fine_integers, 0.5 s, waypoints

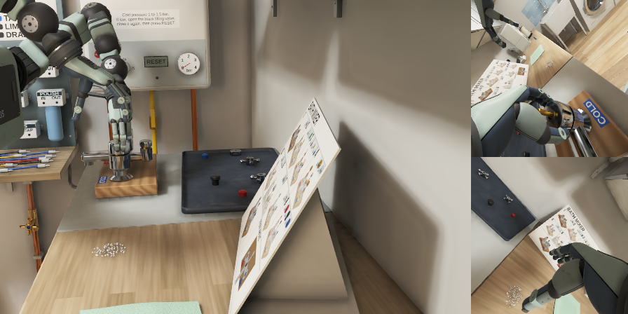R 402 -210 248, 0 0 -100, 100 0 0, 81, tips 13 -10 103, 18 89 104, 3 90 105, -11 90 102. L 361 82 122, 0 0 -100, -32 95 0, 47, tips 13 -7 104, 19 -67 105, 5 -67 105, -8 -36 46. Base. Camera 663 -1212 433, -1 97 -26, 100 0 -2
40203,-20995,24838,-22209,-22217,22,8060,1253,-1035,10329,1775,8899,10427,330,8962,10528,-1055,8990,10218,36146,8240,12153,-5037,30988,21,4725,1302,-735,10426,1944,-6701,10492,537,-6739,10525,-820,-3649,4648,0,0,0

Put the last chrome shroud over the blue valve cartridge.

40217,-20964,24835,-22209,-22227,11,8060,1251,-1032,10330,1776,8897,10428,329,8961,10529,-1056,8988,10219,36177,8194,11939,-5040,30984,13,3244,1274,-2486,10236,1870,-5967,10435,618,-5918,10393,-818,-3653,4640,-15,2,-3
